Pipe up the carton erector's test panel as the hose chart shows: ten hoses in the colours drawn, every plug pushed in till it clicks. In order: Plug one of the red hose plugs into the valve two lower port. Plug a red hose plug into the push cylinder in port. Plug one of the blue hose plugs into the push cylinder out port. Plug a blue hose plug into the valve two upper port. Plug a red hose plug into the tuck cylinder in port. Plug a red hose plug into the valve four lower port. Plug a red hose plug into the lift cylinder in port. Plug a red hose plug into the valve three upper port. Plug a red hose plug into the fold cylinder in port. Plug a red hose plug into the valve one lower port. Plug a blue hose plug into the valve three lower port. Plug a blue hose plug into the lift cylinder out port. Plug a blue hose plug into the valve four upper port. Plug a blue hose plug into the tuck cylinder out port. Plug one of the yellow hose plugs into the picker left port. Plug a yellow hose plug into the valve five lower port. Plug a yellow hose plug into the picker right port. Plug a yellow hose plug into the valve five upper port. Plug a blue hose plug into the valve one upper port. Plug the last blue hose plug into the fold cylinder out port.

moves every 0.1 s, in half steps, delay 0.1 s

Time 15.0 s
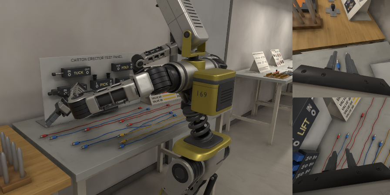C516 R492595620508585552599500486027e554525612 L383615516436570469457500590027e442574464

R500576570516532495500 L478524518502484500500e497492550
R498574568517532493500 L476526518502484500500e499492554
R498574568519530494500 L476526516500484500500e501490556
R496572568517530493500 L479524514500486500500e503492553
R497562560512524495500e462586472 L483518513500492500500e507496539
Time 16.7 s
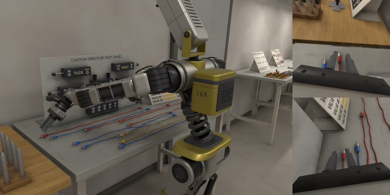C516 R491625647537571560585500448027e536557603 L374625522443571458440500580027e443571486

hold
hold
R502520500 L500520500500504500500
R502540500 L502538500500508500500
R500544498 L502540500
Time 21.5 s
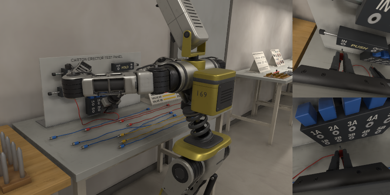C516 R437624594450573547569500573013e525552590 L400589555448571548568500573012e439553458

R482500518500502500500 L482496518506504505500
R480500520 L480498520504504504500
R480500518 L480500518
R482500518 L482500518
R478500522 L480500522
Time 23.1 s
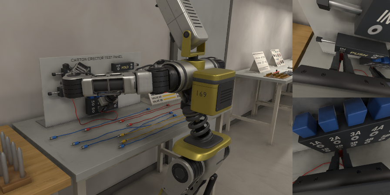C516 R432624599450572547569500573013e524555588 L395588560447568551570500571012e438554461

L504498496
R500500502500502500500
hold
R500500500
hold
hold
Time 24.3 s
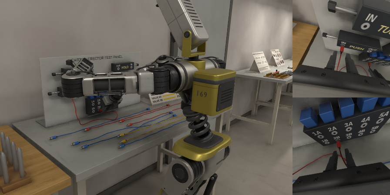C516 R442620593452573550572500569024e527548592 L403582552445568548566501575027e440552454

R562492526500536500500e511490515 L521506442500464500500
R557498537500536500500 L513522445498462500500
R552498545500536500500 L509530447500462498500
R550502543500536498500 L507538448500462498500
R548500545500536498500 L503538450498462500500
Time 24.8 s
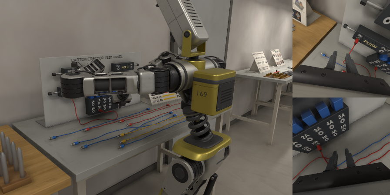C516 R459618600470572562590501543024e531545597 L409585536433569527537500593027e441552449

R548500545502536500500e511502513 L500540452498462500500
R548500547502536500500e513498513 L502540454500462500500
R548498545500536500500e511500513 L502540454500464498500
R548498545500536500500e511500513 L502540452500464498500
R548500545502536498500 L500540452500462500500
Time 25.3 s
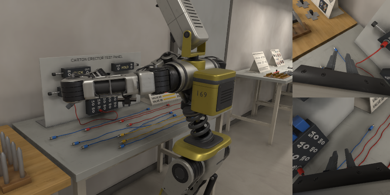C516 R472618612493572569600501509024e534545601 L409596523428570502502500600027e441555450

R548500545502536498500 L502540452498462500500
R548500543500536500500 L502540452498462498500
R548500543500536500500 L500542454500462498500
R548502543500534500500 L496544459500464500500
R548506545500534498500 L487546467500464500500
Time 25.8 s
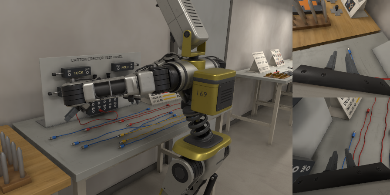C516 R486618624517572568597500475024e538547605 L410607509433570476466500594027e441560451

R548508545502536498500e509510509 L471550485500466500500
R546510542502536500500e509508509 L453552510500470500500
R547514540500536500500 L438546539500482498500
R547520540500534498500 L432536558
R541524538500526500500 L436526561502500500500
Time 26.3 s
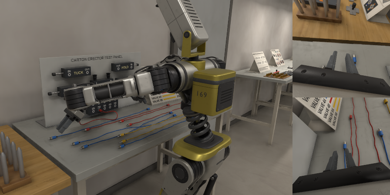C516 R499621636540571558583500444024e542550609 L399620509443570458441500580027e440566462

R535522531500520500500 L449518550
R520512518502512500500 L471508530
R506504505
hold
hold
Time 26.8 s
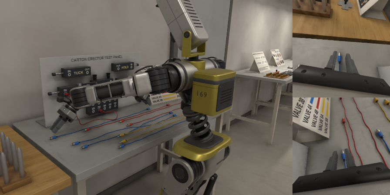C516 R506625643549571551572500431024e544555610 L389625519444571457440500580027e440568475

hold
hold
R500520500 L500520500500504500500
R502540500500502500500 L500538500500508500500
R500544500 L500542500
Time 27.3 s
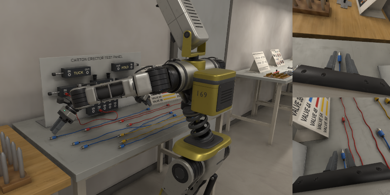C516 R506628643549571551572500431024e544556610 L389628519442571459442500581027e440569475

R500534500 L500532500
R500518500 L500518500
hold
hold
R500504500498500500476 L500500500500500500473
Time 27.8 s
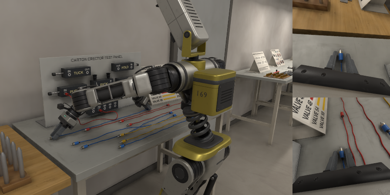C516 R506634643549570551572500430024e543561608 L389633519442571460443500582027e441572476

hold
hold
hold
hold
hold
R501478486500492502500e507468513 L511474489
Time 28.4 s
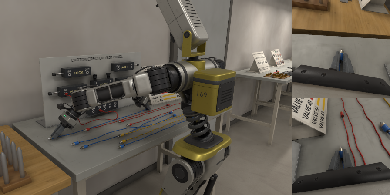C516 R506634643549571551572500430013e542561608 L389633519442571460443500582012e441572475

R499454472502484502500e522446522 L526448476
R491442463504476502500e522448520 L546442458
R480448458504470504500e515454513 L562452441
R468456455504466504500e502458502 L572458440498504500500e502484456
R458466454502466504500e491470493 L575460451498510500500
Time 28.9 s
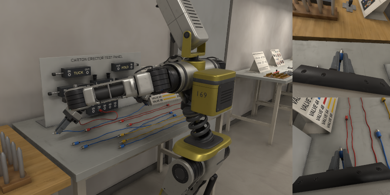C516 R503622634535571562585504447013e546550612 L400621508441570461444499583012e440567462

R452478453502466504500e485482489 L568462482500522500500
R448484453502466504500e485480487 L555460519500532498500
R448488455501464506500 L540464548498536498500
R446488455501464506500 L526468565500536500500
R444488453501466506500 L522470572500536500500
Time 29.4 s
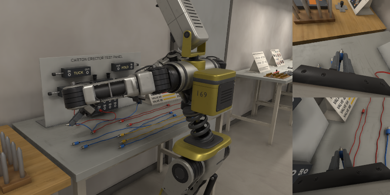C516 R490616621509570570597509479013e543544609 L415610511433571477468500595012e441562453

R444488453501466506500 L520472572500538500500
R446488453499466506500e482486482 L518472572500538500500
R446488453499464506500 L518472570500536500500
R446488455499464506500 L520472570500536500500
R446488453499466506500 L520472572500536500500
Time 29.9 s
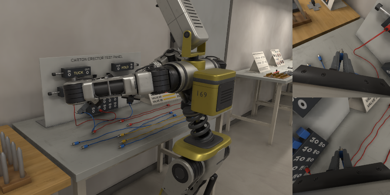C516 R474613608481570569598514512013e538541605 L421602531429570501502501600012e439560460

R446488453499466506500e489488487 L520472572502536500500
R446488453497464506500 L518472570502538500500
R446488453497464506500 L518472570500538500500
R444488455497466508500 L518472572500536500500
R441492461497466506500e489502489 L514474572500536500500
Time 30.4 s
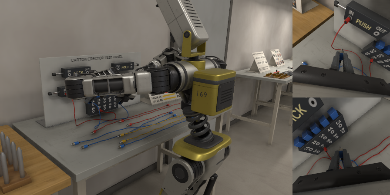C516 R459610595456569558588520543013e535539602 L426594551434570526537501593012e438557468

R437496468497464506500e491504491 L505476573500536500500
R433504488495464506500e496508498 L491478574502538498500
R433514506495468506500 L477484572500536498500
R442520523498476504500 L466490561500524500500
R455520532498486502500 L461496549502514500500
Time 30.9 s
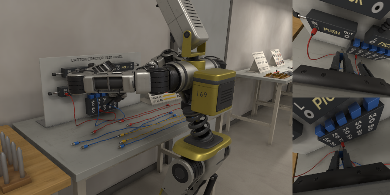C516 R441611591438568539569525568013e533541600 L423589571446571546565501576012e438554474

R476514524 L474498526
L491500505
L500500500
hold
R500500502
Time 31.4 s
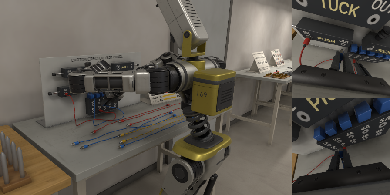C516 R437613594436568536566526570013e533545600 L419588576448570549569500573012e438554477

hold
R498500502 L498500500
R489500511 L491500509500502500500
R480500518502500500500 L484498517500504502500
R478500520 L480498518
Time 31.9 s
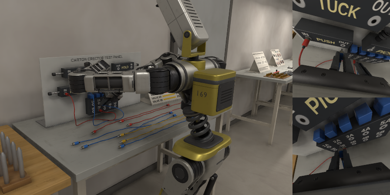C516 R435613596436568536567526570013e532546599 L418588577449570549569500572012e438554478

R480500518e493500489 L480500518
R482500520500500502500 L480500518
R478500524 L478502520
L478502518
hold
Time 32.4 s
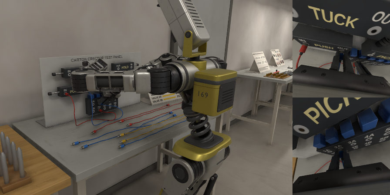C516 R432613599436568535566526570013e531547597 L414588580449571549570501572012e439554482

R487500515
hold
hold
R495500508 L496502504
R502500500 L502502496
R504500498 L504502496
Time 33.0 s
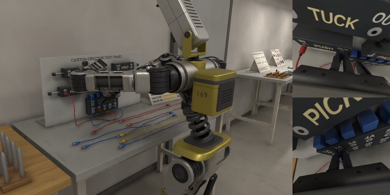C516 R432613599435568535566526570013e531547597 L414588580449571549570501572012e439554482

hold
hold
R502500500500500500511 L504500496500500498512
hold
hold
